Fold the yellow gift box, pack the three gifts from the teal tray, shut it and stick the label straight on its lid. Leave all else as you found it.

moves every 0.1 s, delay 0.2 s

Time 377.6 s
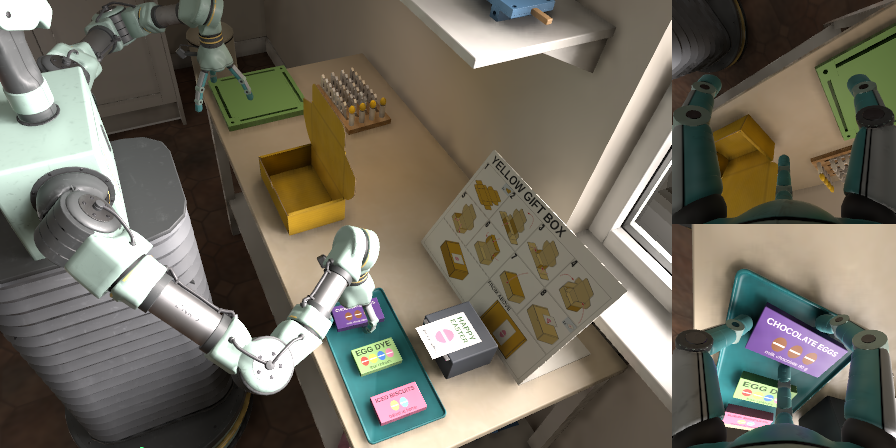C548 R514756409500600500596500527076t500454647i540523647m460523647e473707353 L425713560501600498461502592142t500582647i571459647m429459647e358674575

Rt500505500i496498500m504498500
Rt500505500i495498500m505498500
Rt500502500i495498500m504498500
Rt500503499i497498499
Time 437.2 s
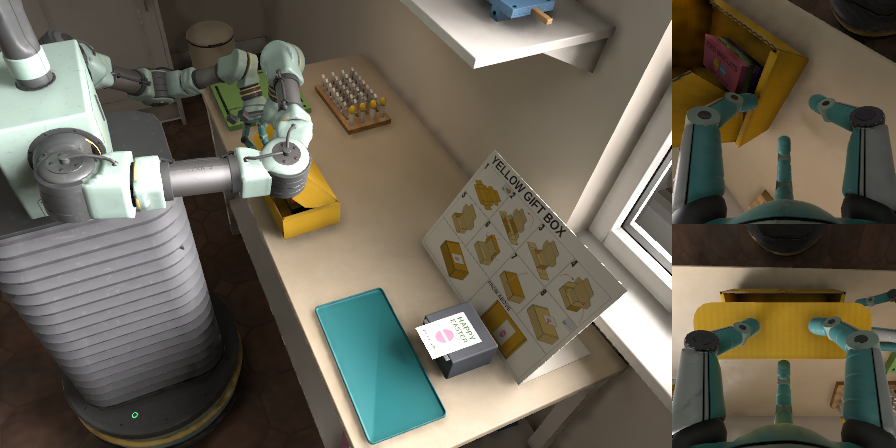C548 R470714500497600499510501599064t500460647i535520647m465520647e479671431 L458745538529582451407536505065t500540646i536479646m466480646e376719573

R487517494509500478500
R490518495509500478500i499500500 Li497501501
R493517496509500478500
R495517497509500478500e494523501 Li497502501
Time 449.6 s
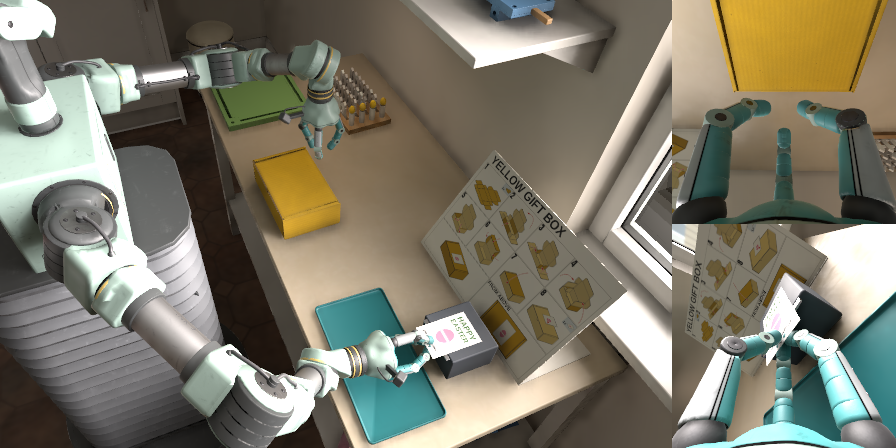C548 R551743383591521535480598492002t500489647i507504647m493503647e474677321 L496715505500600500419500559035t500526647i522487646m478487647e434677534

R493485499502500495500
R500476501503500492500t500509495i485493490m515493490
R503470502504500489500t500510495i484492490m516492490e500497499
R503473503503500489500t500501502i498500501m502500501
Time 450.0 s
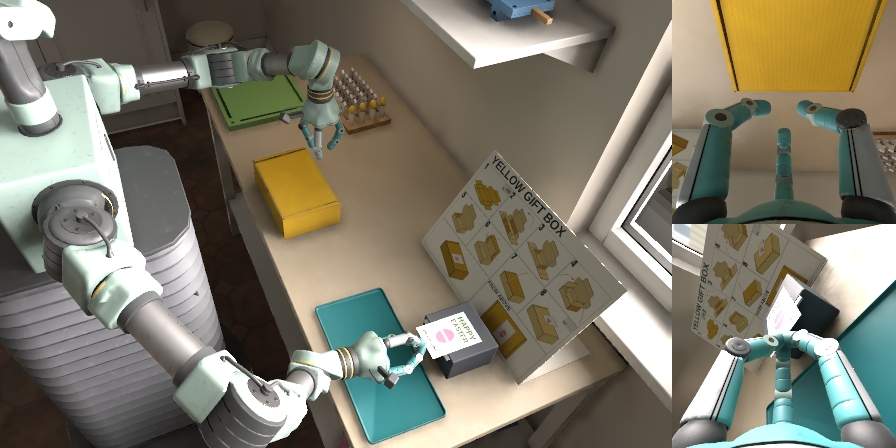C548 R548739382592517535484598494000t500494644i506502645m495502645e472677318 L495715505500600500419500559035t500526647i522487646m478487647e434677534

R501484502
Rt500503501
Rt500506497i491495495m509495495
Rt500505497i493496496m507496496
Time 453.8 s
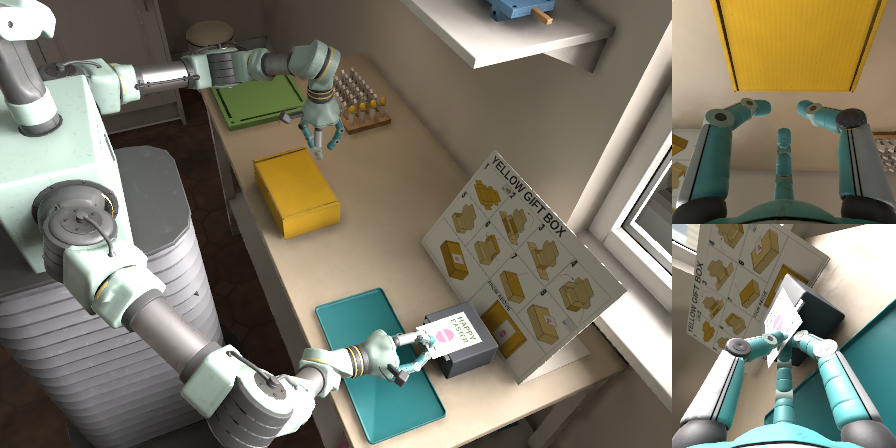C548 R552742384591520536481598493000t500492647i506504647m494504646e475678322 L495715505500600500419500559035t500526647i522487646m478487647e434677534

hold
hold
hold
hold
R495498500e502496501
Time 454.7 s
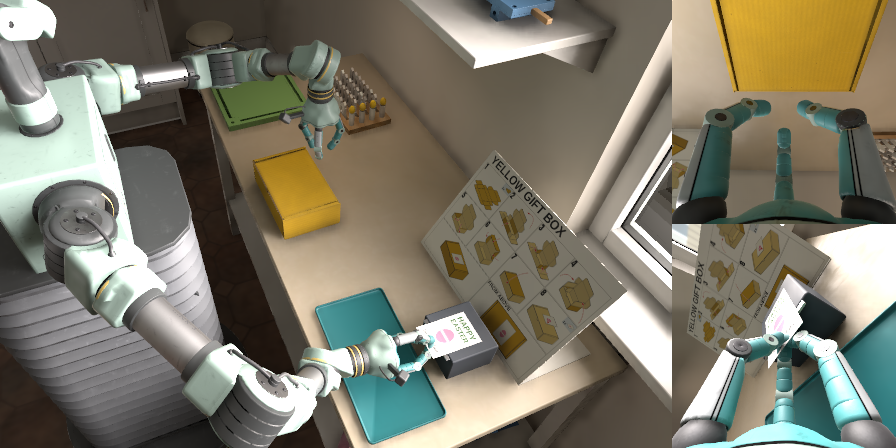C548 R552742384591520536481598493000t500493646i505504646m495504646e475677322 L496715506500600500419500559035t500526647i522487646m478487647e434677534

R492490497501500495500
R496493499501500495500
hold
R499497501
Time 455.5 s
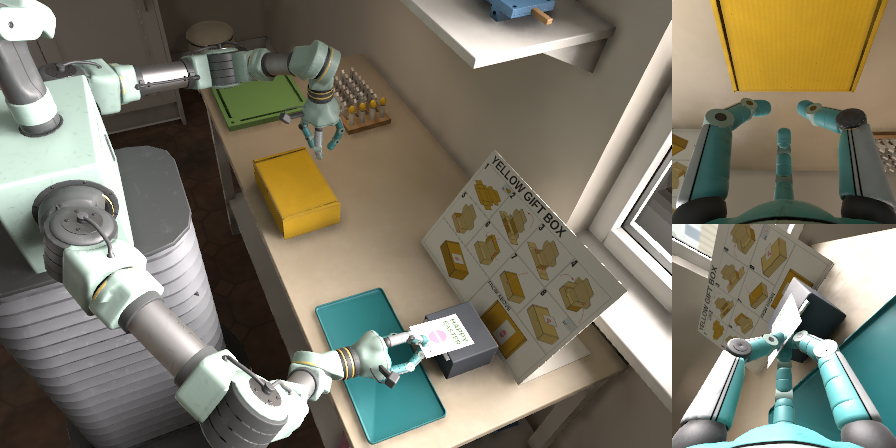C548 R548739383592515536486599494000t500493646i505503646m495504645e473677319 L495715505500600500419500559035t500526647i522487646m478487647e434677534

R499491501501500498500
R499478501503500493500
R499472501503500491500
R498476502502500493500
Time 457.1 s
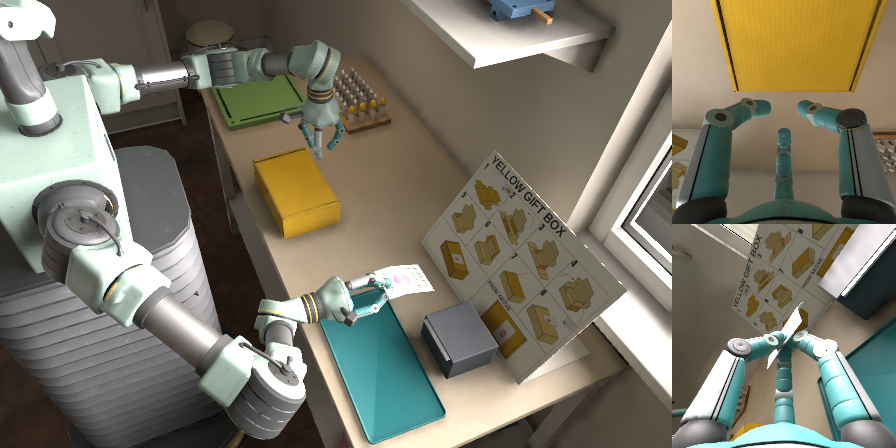C548 R528728415592504538496600498000t500493646i505503646m495504645e480690336 L495715505500600500419500559035t500526647i522487646m478487647e434677534

R466498554
R467498551
R470498546e499528545
R472498542500499501500e498523543
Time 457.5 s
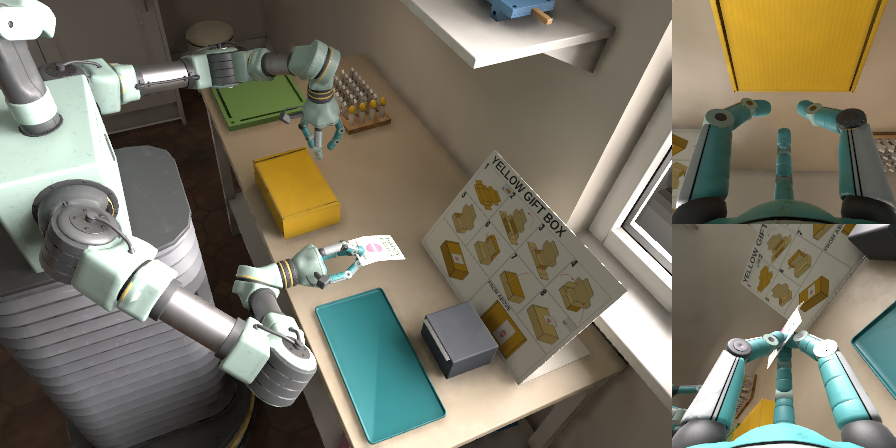C548 R514728436592504539496600498000t500493646i505503646m495504645e481703353 L495715506500600500419500559035t500526647i522487646m478487647e434677534

R474498538e496521540
R475499536e493521538
R476499535499500501500e492520538
R476498535e490518538
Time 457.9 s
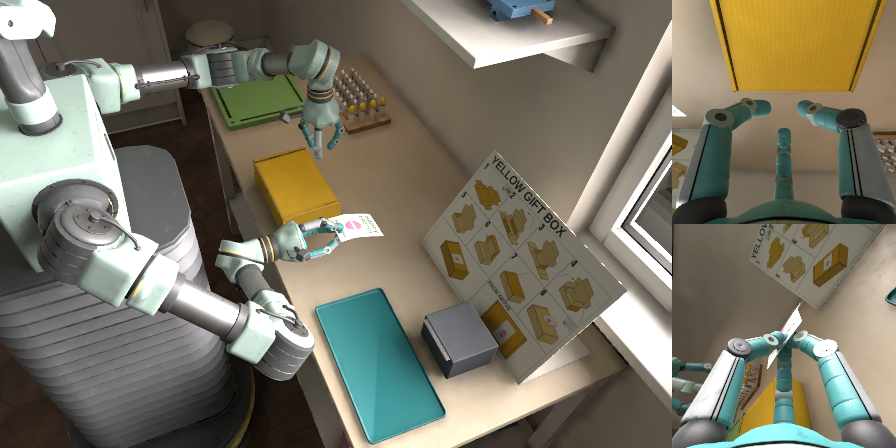C548 R504728451592505539495600498000t500493646i505503646m495504645e479712368 L495715506500600500419500559035t500526647i522487646m478487647e434677534

R476499534499499501500e489516537
R476499533500499501500e488515536
R476499532500499502500e487513535
R476499532499500502500e486512536
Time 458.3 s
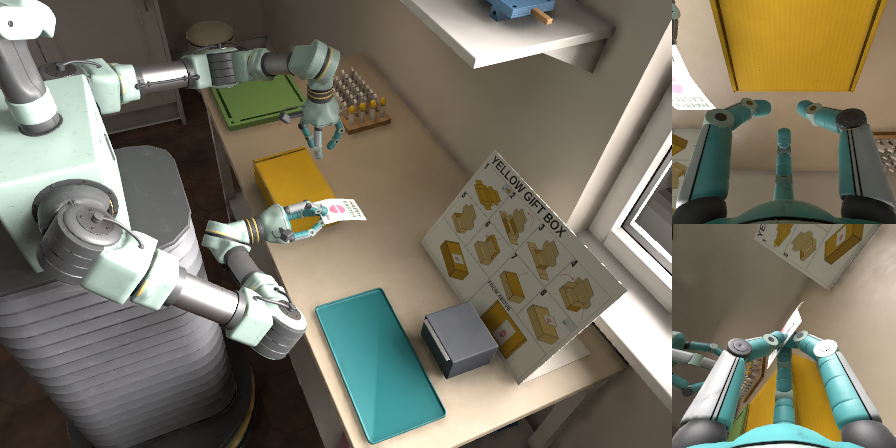C548 R495728464592507539494600497000t500493646i505503646m495504645e474719381 L495715506500600500419500559035t500526647i522487646m478487647e434677534

R477498531499500502500
R477500530499499502500
R478500529499499503500
R478499529
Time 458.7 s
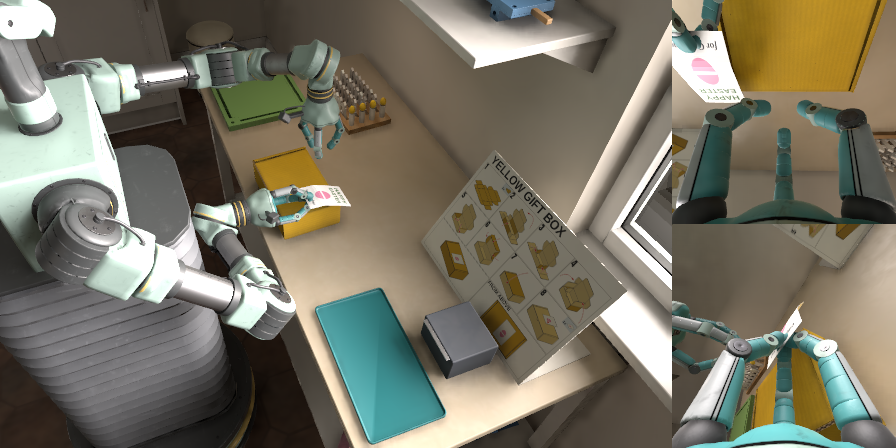C548 R486728475591510539491600496000t500493646i505503646m495504645e468723394 L495715506500600500419500559035t500526647i522487646m478487647e434677534

R478500528499500503500
R478500527499500503500
R478500526499500503500
R479500525499499503500e485500528
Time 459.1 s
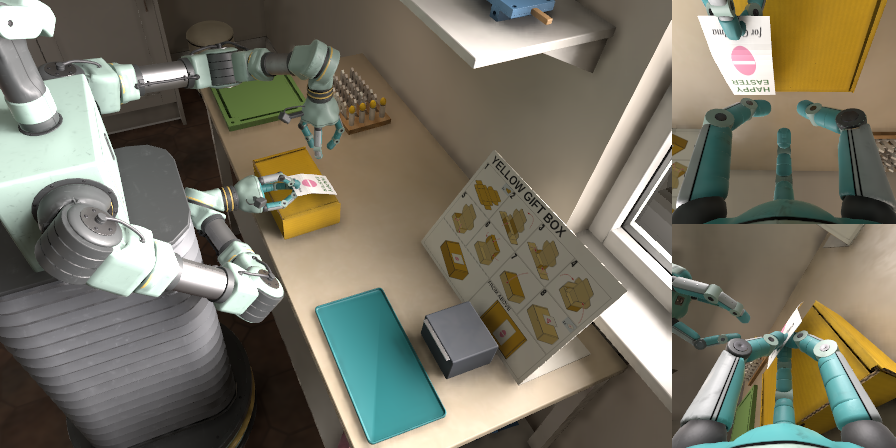C548 R478729486591514540488599494000t500493646i505503646m495504645e460726405 L495715506500600500419500559035t500526647i522487646m478487647e434677534

R483500520e489499522
R490499511e495498513
Re499499505
hold
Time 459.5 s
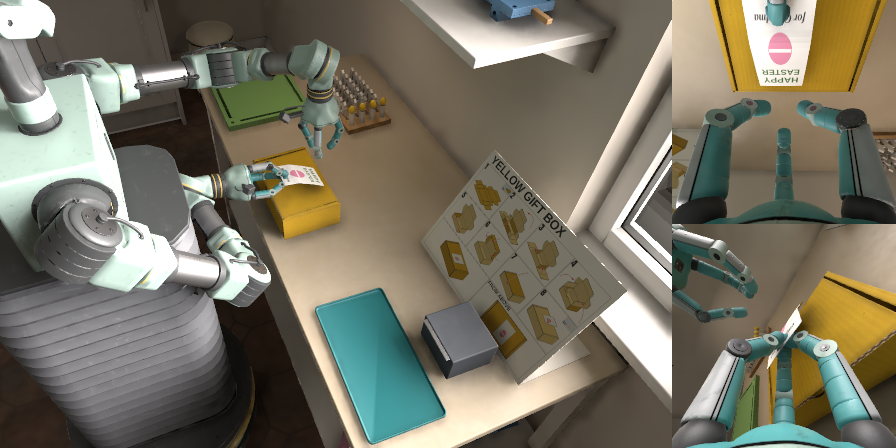C548 R470729495590517540485599493000t500493646i505503646m495504645e455727413 L495715506500600500419500559035t500526647i522487646m478487647e434677533

hold
hold
hold
R500499497
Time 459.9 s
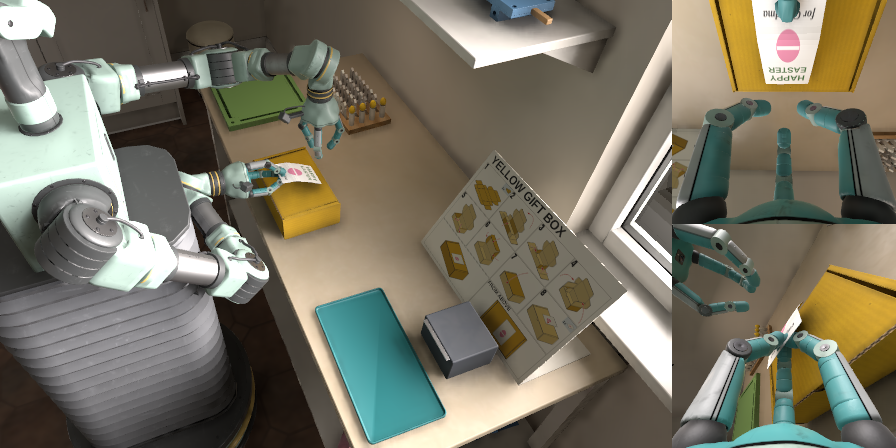C548 R470729495590517540484599493000t500493646i505503646m495504645e455727414 L495715506500600500419500559035t500526647i522487646m478487647e434677533

hold
hold
R500499498
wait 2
R501503497499501502500 L498515498e498509499
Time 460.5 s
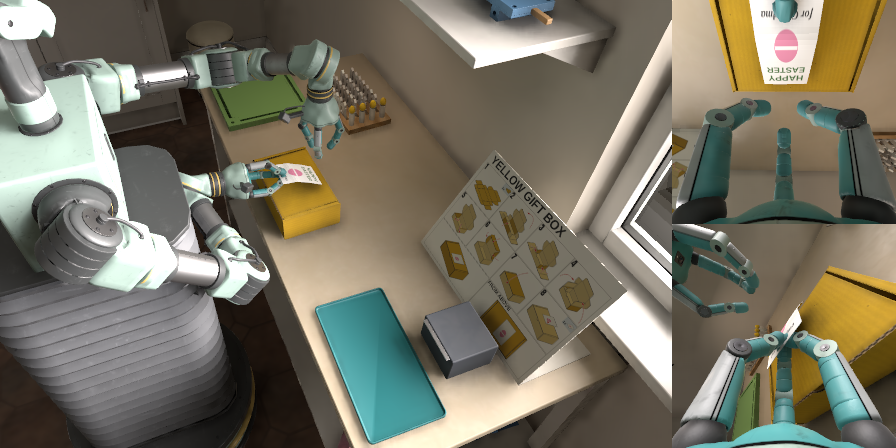C548 R470729495590517540485599493000t500493646i505503646m495504645e455727413 L495715506500600500419500559035t500526647i522487646m478487647e434677534

R503507495498501505500 L496531497e495522498
R502510495497501507500 L495542496501501499500e493532496
R500511497497500507500 L496540496501501497500
R497511498497500508500 L496533497502500495500
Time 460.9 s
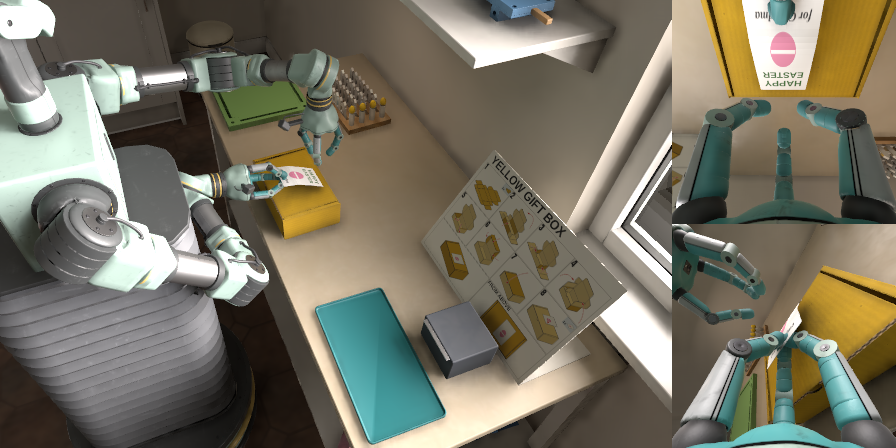C548 R471732494589522539480597491000t500493646i505503646m495504645e455728412 L494724505500600500419500559035t500526647i522487646m478487647e432683533

R496510497497500509500 L496525498503500493500
R495508497497500508500 L497514498502500494500
R495506497497500507500 L498506498501500496500
L499503499501500497500
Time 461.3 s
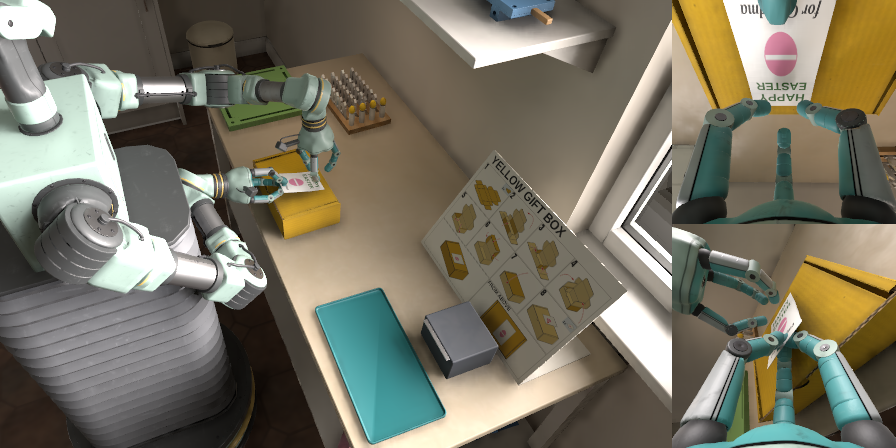C548 R470737493586533538470594486000t500493646i505503646m495504645e453729411 L494735505507600503420504559035t500526647i522487646m478487647e428693533

L499505499502500497500
R499499499500500501500 L498508499502500496500
L498510498502500495500
hold
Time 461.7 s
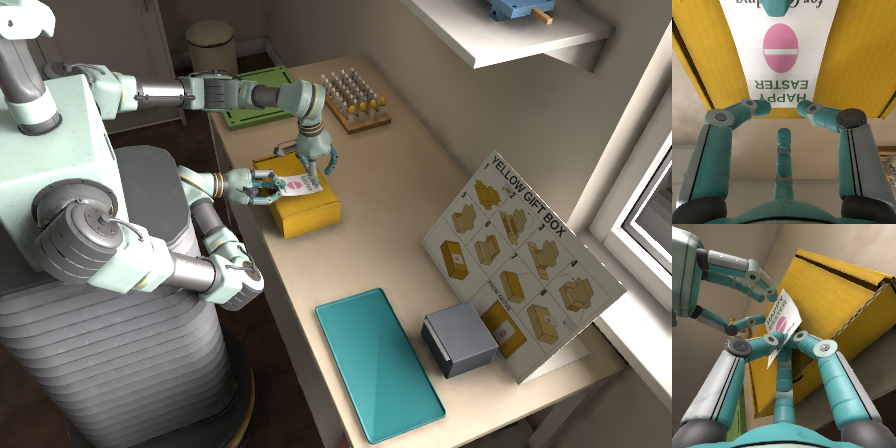C548 R469738493585537537466593485000t500493646i505503646m495504645e452730411 L494737505511599505420506559035t500526647i522487646m478487647e427696533

L499505499
Lt500501501i500500501
hold
hold
Rt500493499
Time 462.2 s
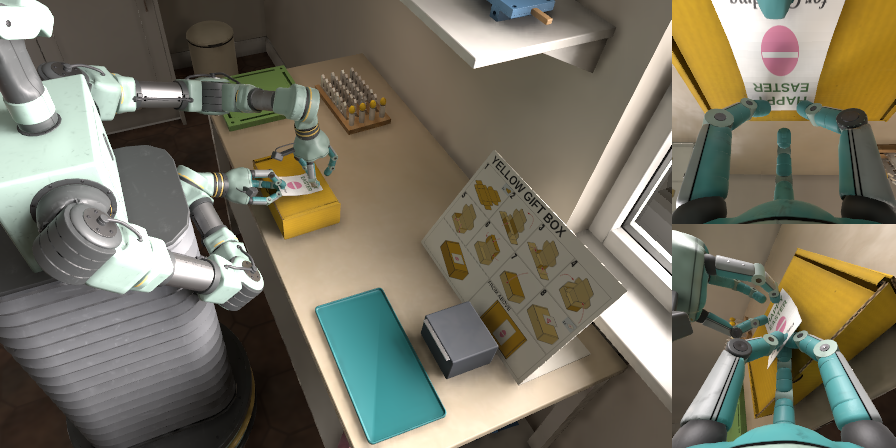C548 R469738493585538537466593485000t500493646i505503646m495504645e452730411 L493738505514599506420508559035t500525646i522487646m478487647e426697533

Li500499501
Rt500493499
Rt500492498m523491482 Lt500502501
Rt500492498
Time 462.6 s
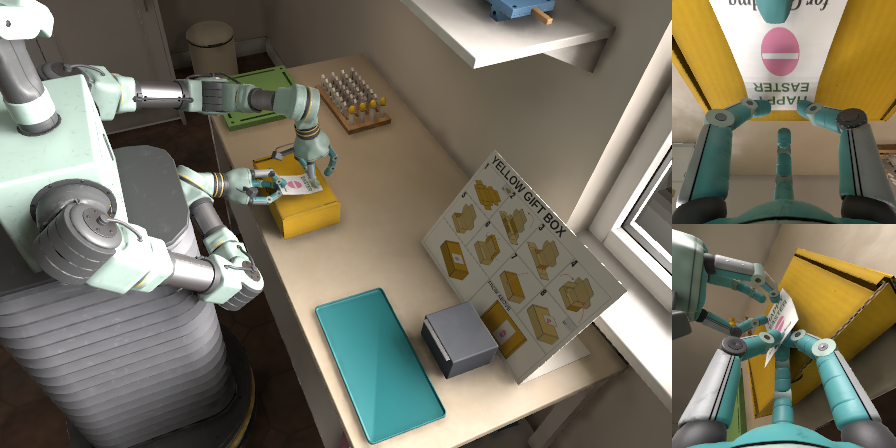C548 R469738493585538537466593485002t500484647i505497644m495497644e452730411 L493738505514599506420508560035t500525646i522487646m478487647e426697533

Rt500492498
Rt500489500
Rt500484502
Rt500482502 Lt500502502
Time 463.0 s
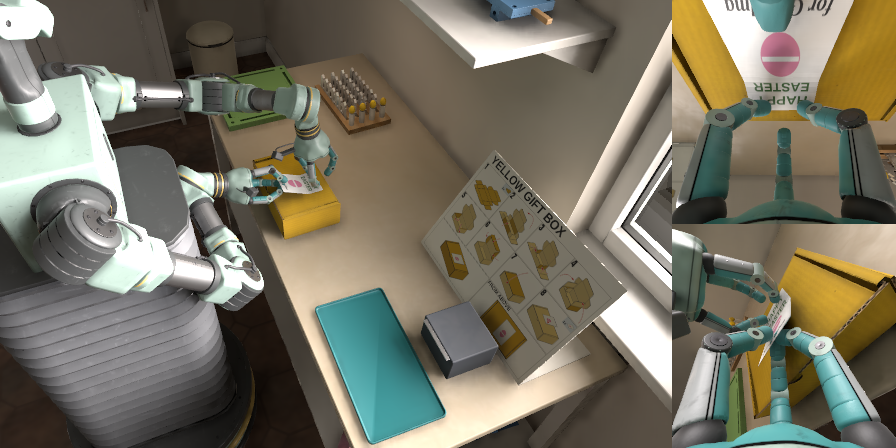C548 R469738493585538537466593485012t500475645i505493643m495494642e452730411 L493738505514599506420508560035t500526646i522488646m478487647e426697533

Rt500483502 Li501498502
hold
Rt500494500
Li501498501
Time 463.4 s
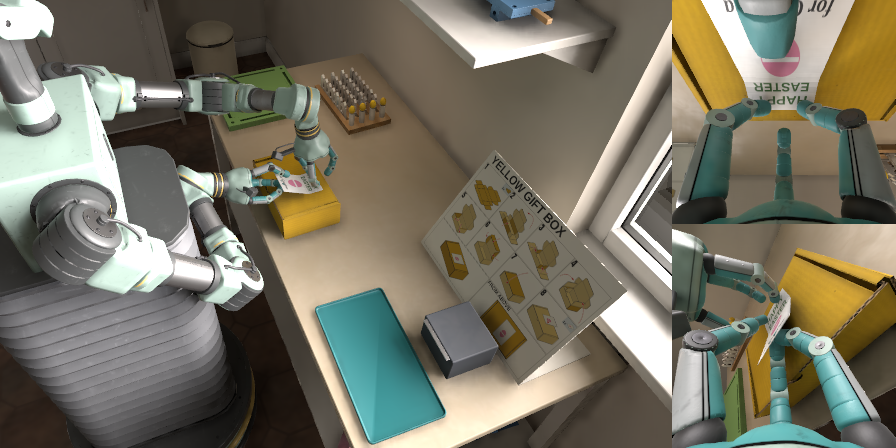C548 R469738493585538537466593485025t500455647i505493643m495493642e452730411 L493738505514599506420508560035t500525647i522487647m478487647e426697533

R499499499i476496483
R494499497500498500500 L502506500
R488498494500496500500 L504506501t500503501
R485498491500493499500 L504506501
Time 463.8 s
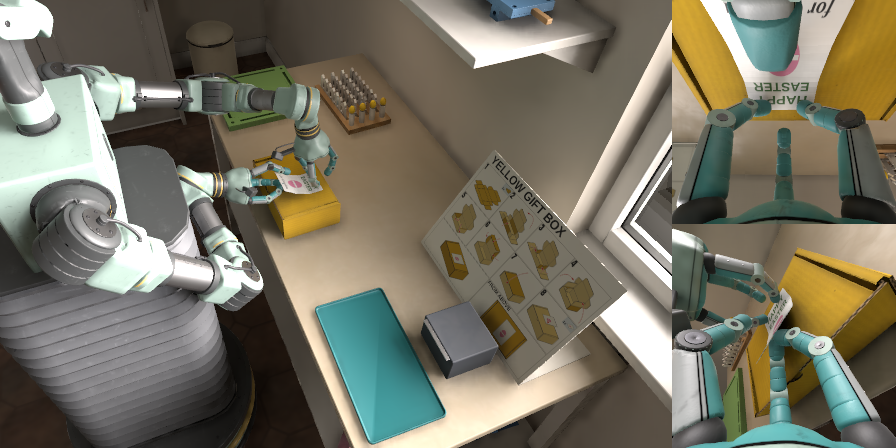C548 R469738493585538537466593485029t500451647i505492642m495493642e452730411 L493738505514599506420508560035t500525647i522488647m478487647e426697533

R485498489501489499500 L503506501i501497501
R489499483501479499500e540481467
R493501475502470499500e563462452
R500503466501466498500e574443442
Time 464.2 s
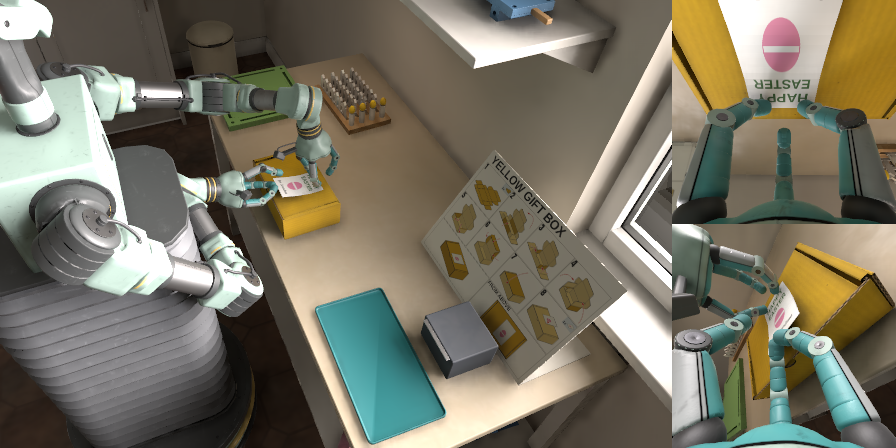C548 R463737490581537547468593482029t500451647i505492642m495492642e457729404 L495738505514599506420508559035t500526647i522488647m478487647e427697532

R504507461501468499500e568434439 Li501497500
R509514458500474500500 L498506499
R512521460500481500500 L495506498i501497500
R512519473500489500500 L490506496500500499500
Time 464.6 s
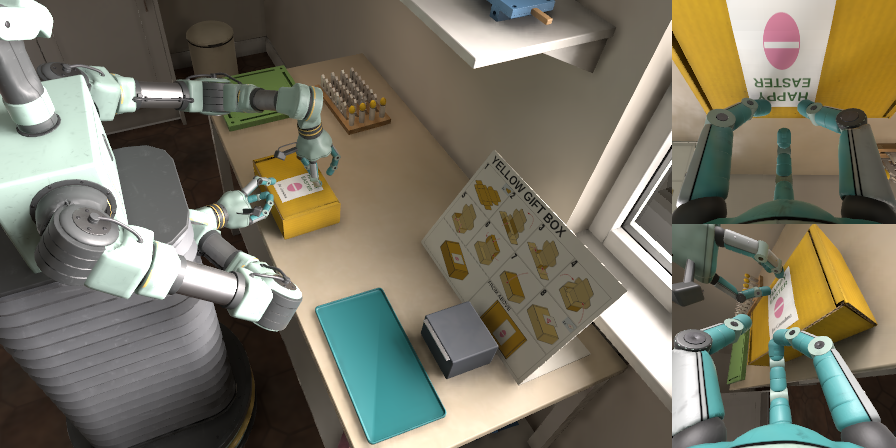C548 R463739479557534575480594473029t500451647i505492642m495492642e482709384 L495738505514599506420507559036t500527647i522487647m478487647e426697533

R510511489 L484506493t500502501
R507503499 L481506492t500503501i502500501e491510503
L481506492
L482506493t500506502i504501502
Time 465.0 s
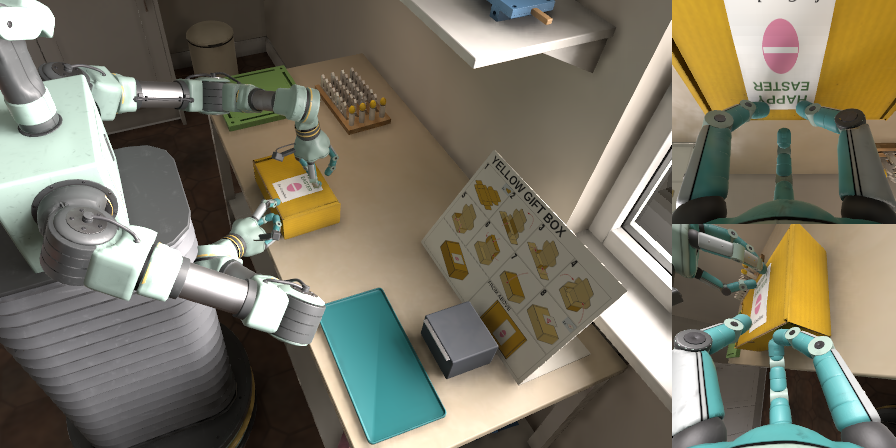C548 R467745470546534582483594471029t500451647i505492642m495492642e486702375 L492738504515599507420508559034t500523646i521484646m478487647e424698534

R501499501 L483506493i505501502
L483506493t500507502i506502502
L483506493t500507502i507502502
L483507493t500508502i508502502
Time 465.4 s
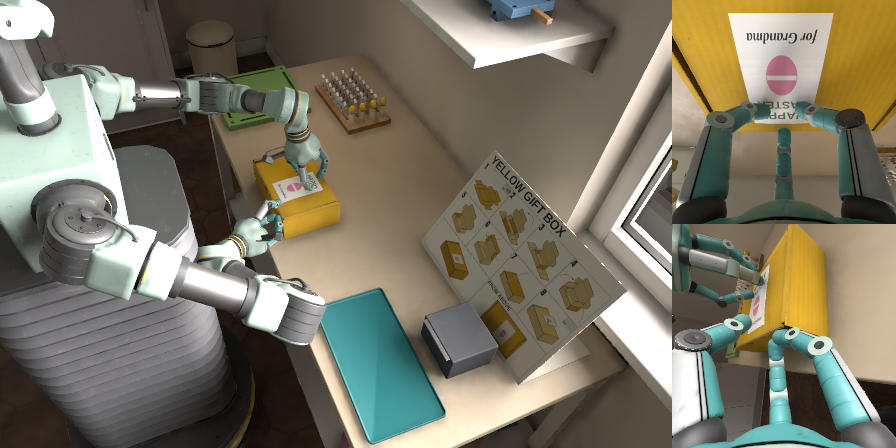C548 R468745470546534582483594470029t500451647i504492642m494492642e486701375 L487738502515599507420508559033t500523646i519485646m478487647e422698536

L483507493i508502502
L483506493t500507503i508502502
L483506493t500507503
L482506493i508501502
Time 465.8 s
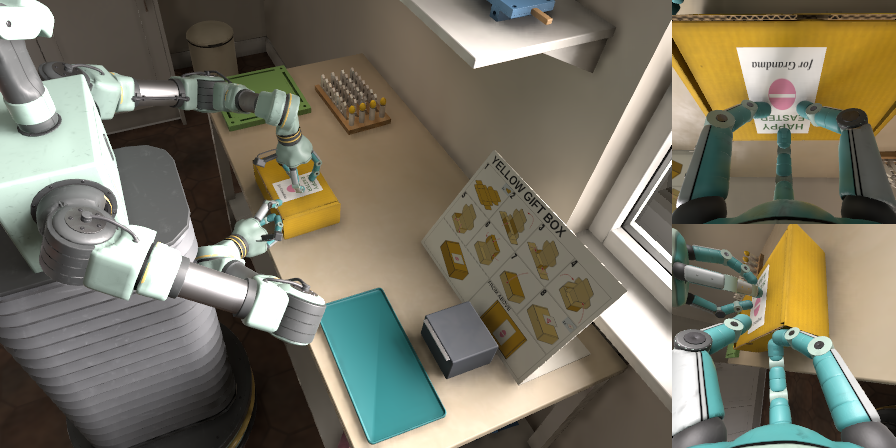C548 R468745470546534582483594470029t500451647i504492642m494492642e486701375 L482738499515599507420508559034t500526646i521487646m478487647e420698538

L481507493
L479507492i507500502e493508502
L478507490
L482507492
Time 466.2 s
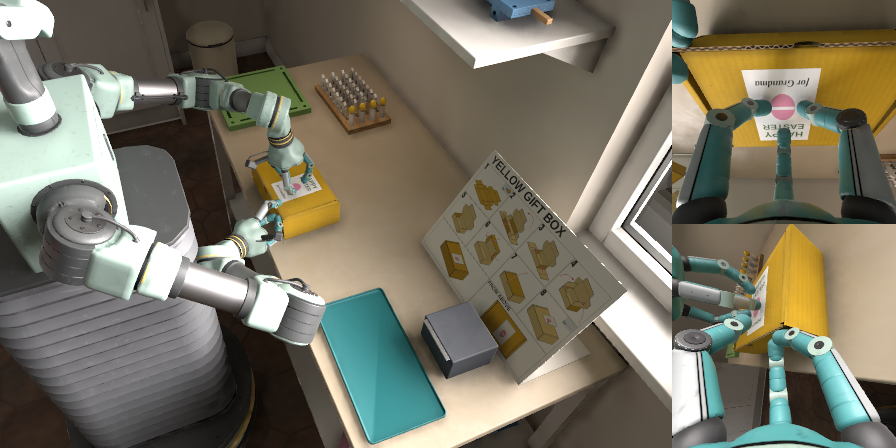C548 R467745470546534582483594470030t500451647i504492642m494492642e486701375 L477738498516599507420508559035t500525646i522488646m478487647e418698540

L487507494t500508503i507499503
L491507496i507498503
hold
Li507498502
